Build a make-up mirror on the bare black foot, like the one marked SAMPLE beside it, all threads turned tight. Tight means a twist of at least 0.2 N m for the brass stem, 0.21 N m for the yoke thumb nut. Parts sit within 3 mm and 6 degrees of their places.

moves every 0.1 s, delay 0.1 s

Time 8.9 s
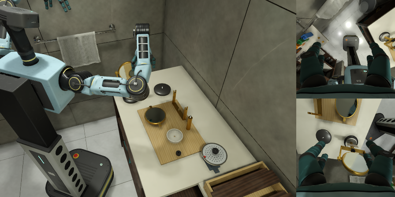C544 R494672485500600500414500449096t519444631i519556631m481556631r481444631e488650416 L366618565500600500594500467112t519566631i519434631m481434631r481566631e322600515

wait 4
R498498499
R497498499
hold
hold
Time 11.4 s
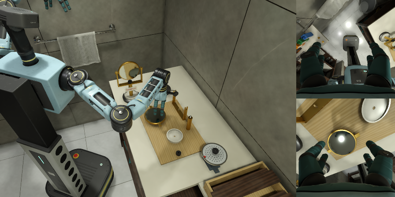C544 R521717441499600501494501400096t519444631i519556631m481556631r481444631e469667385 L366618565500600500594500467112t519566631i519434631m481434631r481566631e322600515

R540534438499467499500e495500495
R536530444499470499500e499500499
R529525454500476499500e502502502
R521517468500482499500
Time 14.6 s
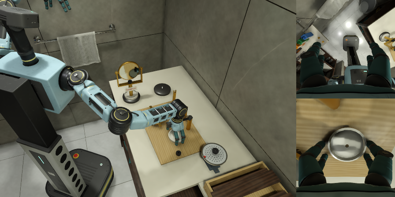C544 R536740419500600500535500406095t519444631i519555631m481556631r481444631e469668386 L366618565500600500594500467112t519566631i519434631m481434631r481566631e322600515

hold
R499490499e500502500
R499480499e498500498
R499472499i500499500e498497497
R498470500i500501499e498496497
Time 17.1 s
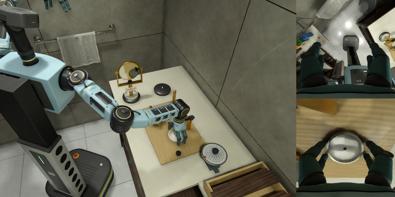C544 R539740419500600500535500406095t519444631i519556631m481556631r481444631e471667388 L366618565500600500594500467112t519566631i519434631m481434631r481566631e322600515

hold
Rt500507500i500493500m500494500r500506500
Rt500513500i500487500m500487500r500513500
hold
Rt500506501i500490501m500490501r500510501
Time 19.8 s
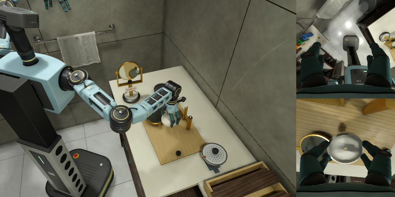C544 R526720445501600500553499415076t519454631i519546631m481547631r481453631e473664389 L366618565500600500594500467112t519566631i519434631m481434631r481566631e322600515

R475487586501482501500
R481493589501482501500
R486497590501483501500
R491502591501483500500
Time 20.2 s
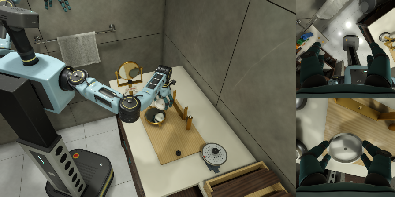C544 R519717472500600499568500427076t519454631i519546631m481547631r481453631e484659404 L367618565500600500594500467112t519566631i519434631m481434631r481566631e322600515

R497506591501483500500
R505510591501483500500
R511513588501483500500e507482596
R514516579501484499500
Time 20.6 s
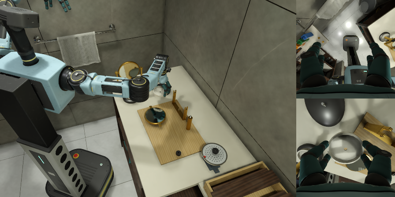C544 R520719496499600499579500438076t519454631i519546631m481547631r481453631e490652431 L366618565500600500594500467112t519566631i519434631m481434631r481566631e322600515

R514518567502486499500
R510522547
R505525529502495499500
R502520513
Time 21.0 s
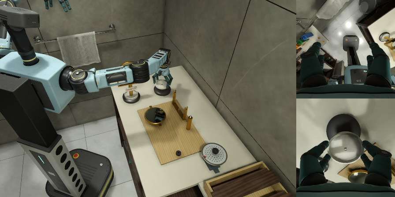C544 R524727517499600499587501450076t519454631i519546631m481547631r481453631e488652452 L366618565500600500594500467112t519566631i519434631m481434631r481566631e322600515

hold
R500504501
hold
R499499500500500499500
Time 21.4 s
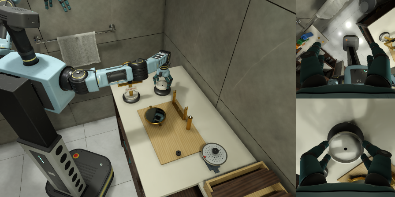C544 R524730518499600500587501451076t519454631i519546631m481547631r481453631e487654454 L367617565500600500594500467112t519566631i519434631m481434631r481566631e322600515

hold
Ri501463494m501463494r501538494
R499499500i501463494m501463494r501538494
R499500501i501463494m501463494r501538494
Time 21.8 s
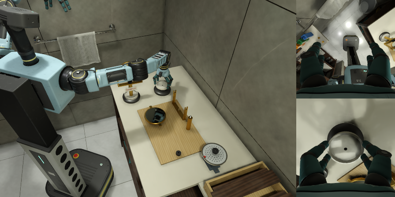C544 R525730519500600500587500451076t519454631i519546631m481547631r481453631e487654454 L366618565500600500594500467112t519566631i519434631m481434631r481566631e322600515

R499502501t499524498i501463495m501463495r501538495
R499505501i501463495m501463495r501538495
R499508501i501463494m501463494r501538494
R498511500i501463494m501463495r501538495
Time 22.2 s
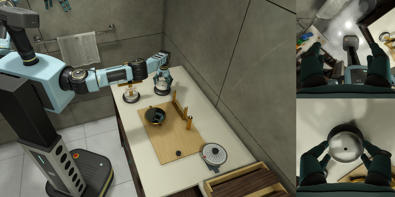C544 R525732519500600500587500451076t519454631i519546632m481547631r481453631e487655456 L366618565500600500594500467112t519566631i519434631m481434631r481566631e322600515

R498513499i501463494m501463495r501538495
R498514499i501463494m501462495r501538495
R499512499i501463494m501462494r501538494
Ri501463494m501462494r501538494
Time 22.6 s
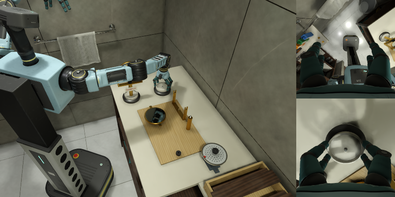C544 R525736519500600500587500451076t519454631i519546632m481547631r481453631e486657457 L367618565500600500594500467112t519566631i519434631m481434631r481566631e322601515

Ri501463494m501462494r501538494
Ri501463494m501462494r501538494
Ri502463494m502462494r502538494
Ri502463494m502462494r502538494
Rt499518499i501472497m501471497r501529497
Rt500506500i500490500m500490500r500510500
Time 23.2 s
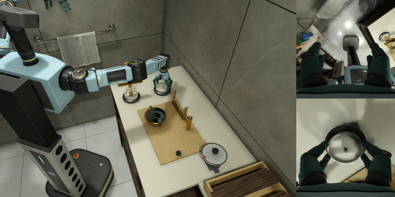C544 R525736519500600500587500451078t519453631i519547631m481548631r481452631e486657457 L366618565500600500594500467112t519566631i519434631m481434631r481566631e322600515

Rt500499500i500501500m500501500r500499500
Rt500497500i500503500m500503500r500497500
R499500499t500495500i500505500m500505500r500495500
Rt500491500i500508500m500508500r500492500
Rt500493500i500506500m500506500
Rt500496500m500503500r500497500
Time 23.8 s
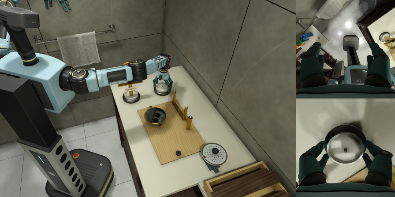C544 R525737519500600500587500451093t519445631i519554631m481555631r481445631e486657457 L367618565500600500594500467112t519566631i519434631m481434631r481566631e322600515

Ri500501500
Rt500501500m500499500
R498497499
R498490499
R498481499
R499475499
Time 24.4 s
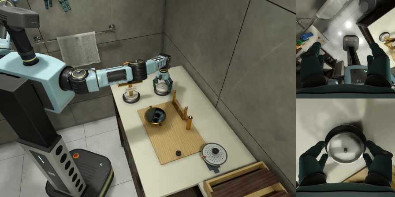C544 R525736519500600500587500451094t519445631i519555631m481555631r481444631e486656456 L367618565500600500594500467112t519566631i519434631m481434631r481566631e322600515

R499474499
R499480499
hold
hold
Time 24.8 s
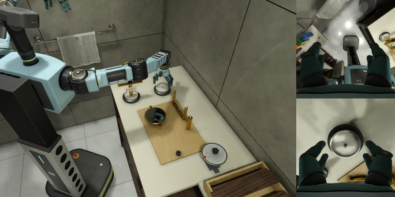C544 R525728519500600500587500451094t519445631i519555631m481555631r481445631e487654455 L366618565500600500594500467112t519566631i519434631m481434631r481566631e322600515

hold
hold
R506492491500498500500t500506500i500495500m500495500r500505500
R516483481500496500500t500512500i500489500m500489500r500511500
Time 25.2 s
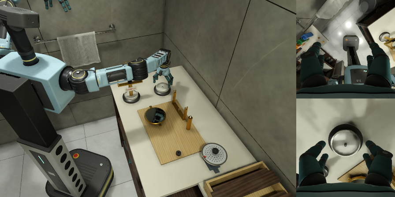C544 R525728519500600500587500451092t519446631i519554631m481554631r481445631e487653455 L367618565500600500594500467112t519566631i519434631m481434631r481566631e322600515

R530471467500494500500t500512500i500489500m500489500r500511500
R541462455500492500500t500512500i500489500m500489500r500511500
R546458443500490500500t500512500i500489500m500489500r500511500
R544460433500489500500t500512500i500489500m500489500r500511500
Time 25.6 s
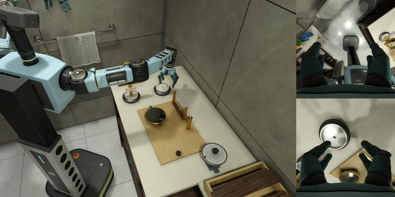C544 R538716505500600501591501459059t519464631i519540632m481539631r481460631e489651448 L367618565500600500594500467112t519566631i519434631m481434631r481566631e322600515

R535468423500488500500t500512500i500489500m500489500r500511500
R525478414500488500500t500512500i500489500m500488500r500512500
R515487408499488499500t500512500i500488500m500488500r500512500
R509494405499488499500t500511500i500487500m500487500r500513500
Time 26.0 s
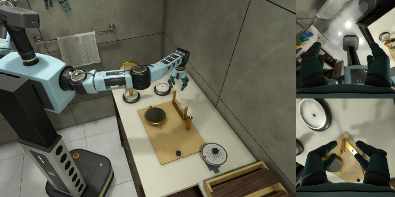C544 R547709479500600501596500472032t519479631i519527632m481526632r481473632e490651430 L366618565500600500594500467112t519566631i519434631m481434631r481566631e322600515

R509496405499489500500t500505500i500487500m500488500r500513500
R512497406499489500500t500503500i500493500m500494500r500506500
R518496409499489500500i500498499m500498499r500502499
R522496414499490500500t500506498i500492497m500492497r500507497e490511476
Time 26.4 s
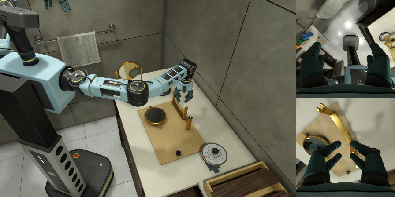C544 R552708450500600501599500483019t519483631i519518631m481518631r481481631e487656411 L366618565500600500594500467112t519566631i519434631m481434631r481566631e322601515

R520496428499492500500t500501500i500498500m500498500r500503500
R516497445499494500500i500499500
R509498467499496500500r500499501
R504498483
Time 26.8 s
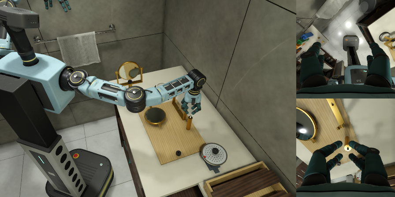C544 R557708434499600501599501490015t519484631i519516631m481516631r481484631e485658407 L367618565500600500594500467112t519566631i519434631m481434631r481566631e322601515

hold
hold
R499499499
hold
R499501499
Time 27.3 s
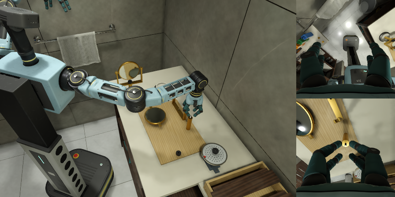C544 R557708433499600500600501490016t519484631i519516631m481516631r481484631e485658407 L366618565500600500594500467112t519566631i519434631m481434631r481566631e322601515

R499509499
R499518499
R499529499
R499535500
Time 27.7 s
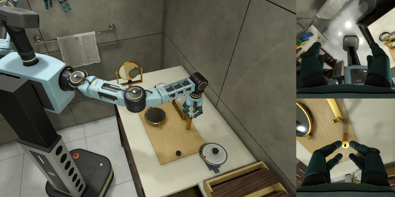C544 R558712433499600500600501490016t519484631i519516631m481516631r481484631e485658407 L366618565500600500594500467112t519566631i519434631m481434631r481566631e322601515

R498533499
R498526499
R498516499
hold
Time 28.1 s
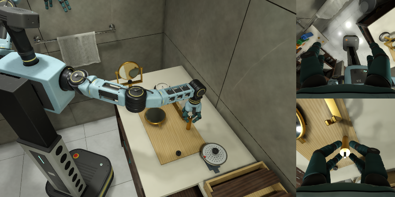C544 R558722433499600500600501490016t519484631i519516631m481516631r481484631e485658408 L367618565500600500594500467112t519566631i519434631m481434631r481566631e322601515

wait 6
R498498500
hold
hold
hold
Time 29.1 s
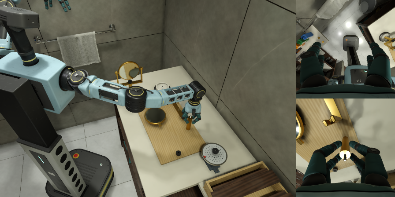C544 R558722433500600500600500490016t519484631i519516631m481516631r481484631e485658408 L366618565500600500594500467112t519566631i519434631m481434631r481566631e322601515

Rt500505500i500496500m500494500r500505500
hold
Rt500505500i500496500m500494500r500505500
Rt500505500i500495500m500494500r500505500
Rt500505500m500494500r500505500
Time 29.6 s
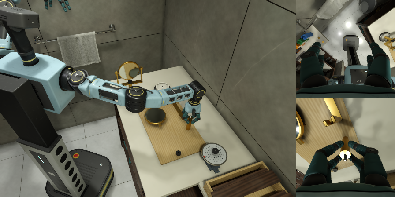C544 R558722433500600500600500490007t519489631i519512631m481511631r481489631e485658408 L366618565500600500594500467112t519566631i519434631m481434631r481566631e322601515

Rt500505500i500495500m500494500r500505500
Rt500504500i500495500r500505500
Ri500495500
Rt500506497i500492496m500490495r500509496
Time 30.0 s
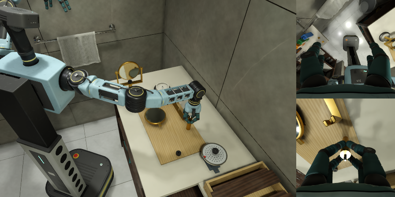C544 R558722433500600500600500490000t519494632i519508632m481506632r481493632e485658408 L366618565500600500594500467112t519566631i519434631m481434631r481566631e322601515

Rt500515492i500479488m500477487r500522487
Rt499523486i500468478m500467476r500533477
Rt499527482i500463471m500461468r500538469
hold
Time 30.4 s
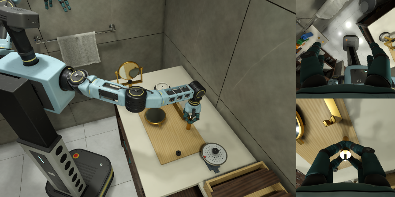C544 R558722433500600500600500490000t519497630i519506631m481504631r481495631e485658408 L367618565500600500594500467112t519566631i519434631m481434631r481566631e322601515

hold
Rm500463469
hold
R498497500
R497486501
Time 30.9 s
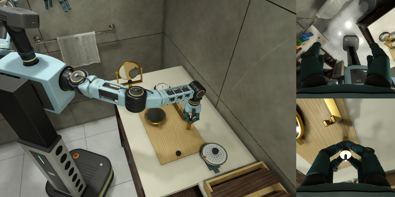C544 R558722433500600500600500490000t519497630i519506631m481504631r481495631e485658408 L366618565500600500594500467112t519566631i519434631m481434631r481566631e322601515

R494474504500499500500
R482468516500494500500e494506489
R468469530500487500500
R453474546500481500500
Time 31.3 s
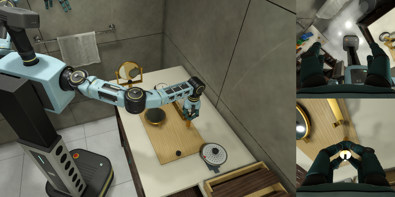C544 R552714438500600500600500498000t519497630i519506631m481504631r481495631e484659405 L367618565500600500594500467112t519566631i519434631m481434631r481566631e322600515

R444480558500477500500
R443485568500475500500
R445490574500474500500
R452493580500474501500
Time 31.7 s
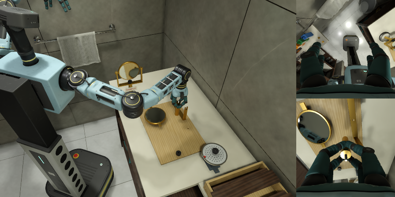C544 R536709459501600499597499524000t519497630i519506631m481504631r481495631e483660403 L366618565500600500594500467112t519566631i519434631m481434631r481566631e322600515

R457495584501473501500
R465495587501473501500
R471495590501473501500
R480495592501473501500e513473575
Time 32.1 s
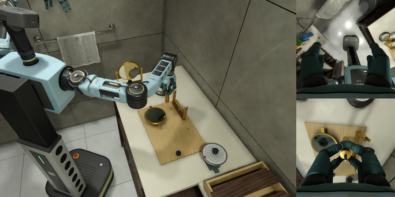C544 R527708483501600500588500547000t519497630i519506631m481504631r481495631e488654416 L367618565500600500594500467112t519566631i519434631m481434631r481566631e322600515

R488495592500474501500
R495496586501475500500
R499499576501478500500
R499510555501484500500
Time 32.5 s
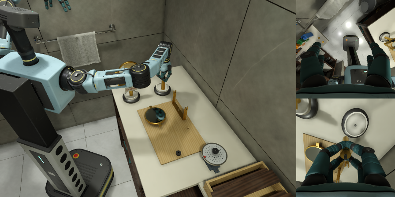C544 R524707510499600499572501569000t519497630i519506631m481504631r481495631e489647442 L367618565500600500594500467112t519566631i519434631m481434631r481566631e322600514

R499518535
R499517517501496499500
hold
hold
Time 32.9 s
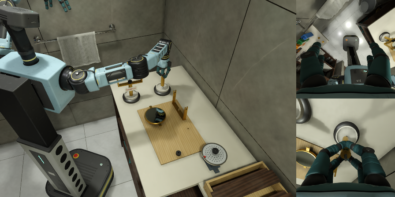C544 R525712519499600499567501574000t519497630i519506631m481504631r481495631e488648452 L367618565500600500594500467112t519566631i519434631m481434631r481566631e322600514

R498500500
hold
hold
R498500500
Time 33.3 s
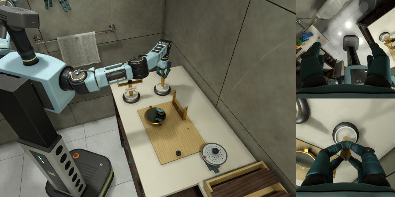C544 R524713519500600500567500575000t519497630i519506631m481504631r481495631e488648452 L366618565500600500594500467112t519566631i519434631m481434631r481566631e322600514

R498502500
R498505499
R498508499
R498510499
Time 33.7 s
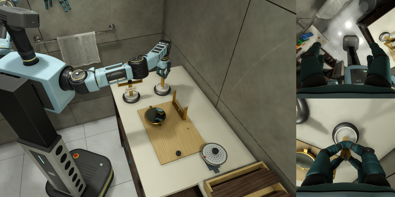C544 R524714519500600500567500575000t519497630i519506631m481504631r481495631e488649452 L367618565500600500594500467112t519566631i519434631m481434631r481566631e322600514

R498511499500501500500
R498507499500507500500
R498503499501517500500
R498500500501537500500r500537470
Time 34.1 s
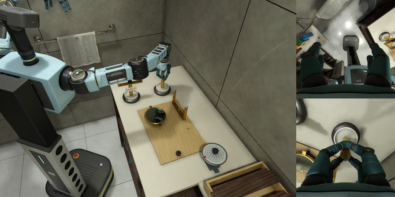C544 R524717519500600500571500570000t519497630i519506631m481504631r481495631e488650452 L366618565500600500594500467112t519566631i519434631m481434631r481566631e322600514

R498500500500556500500
R498500500500569500500e499498504
R498500500500575500500
R498500500500578500500
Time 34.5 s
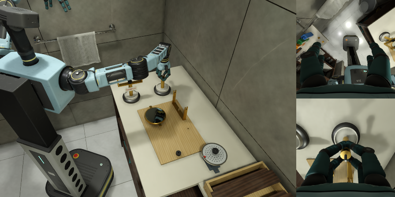C544 R524717519500600500599500513000t519497630i519506631m481504631r481495631e487649453 L366618565500600500594500467112t519566631i519434631m481434631r481566631e322600515

R499500500500579500500t500525483
R499500500500579500500
R498500500500579500500e499496504
R498500500500578500500
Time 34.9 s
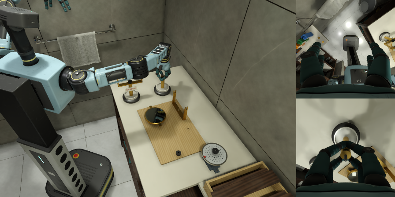C544 R524717519500600500568501427000t519497630i519506631m481504631r481495631e487649453 L366618565500600500594500467112t519566631i519434631m481434631r481566631e322600515

R498500500500578500500
R499499499500579500500
R499499499500579500500
R498499499499579500500
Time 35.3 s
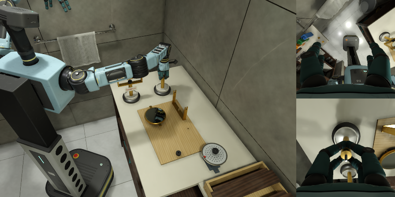C544 R524717519500600501491501400000t519497630i519506631m481504631r481495631e487648453 L366618565500600500594500467112t519566631i519434631m481434631r481566631e322600515

R498499499499579500500
R498499499499579500500e498497506
R498499499500579500500
R498499499500579500500
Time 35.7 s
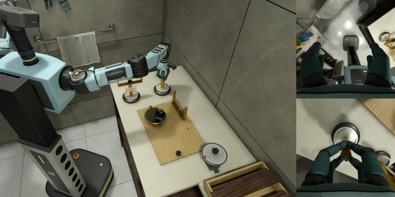C544 R525717519500600500426500433000t519497630i519506631m481504631r481495631e487647453 L367618565500600500594500467112t519566631i519434631m481434631r481566631e322600514

R498499499500579500500
R498499500500579500500
R498499500500579500500
R498499500500578500500
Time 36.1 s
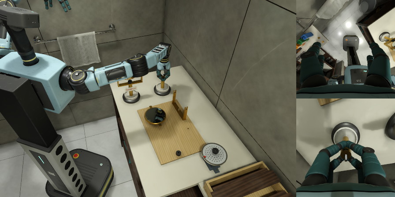C544 R525717519500600500401500512000t519497630i519506631m481504631r481495631e487647453 L367618565500600500594500467112t519566631i519434631m481434631r481566631e322600514

R498499500500578500500
R498499500500578500500
R498499500500579500500e500504502
R498499499500579500500
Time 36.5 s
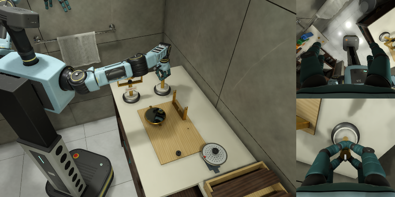C544 R524718519500600500451500587000t519497630i519506631m481504631r481495631e487647454 L366618565500600500594500467112t519566631i519434631m481434631r481566631e322600515

R499499499500575500500
R498499499500556500500
hold
R498499499
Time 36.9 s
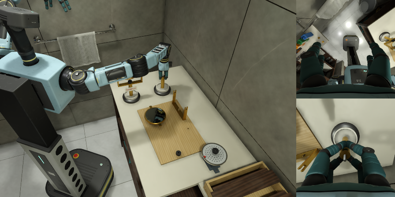C544 R524718519500600500507500600000t519497630i519506631m481504631r481495631e487647453 L367618565500600500594500467112t519566631i519434631m481434631r481566631e322600514

hold
hold
hold
R498499499500494500500
R498499499500486500500t500518489i500472481m500471479r500529480
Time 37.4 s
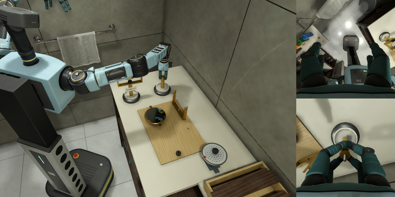C544 R524718519500600500509500600000t519497630i519506631m481504631r481495631e487647453 L367618565500600500594500467112t519566631i519434631m481434631r481566631e322600514

R498499499500466500500t500503497i500490494m500491493r500510494
R498499499500447500500t500492501i500505500m500506500r500495500
R498499499500432500500t499491501i500506500m500508500r500493500
R498499499500425500500i500506501
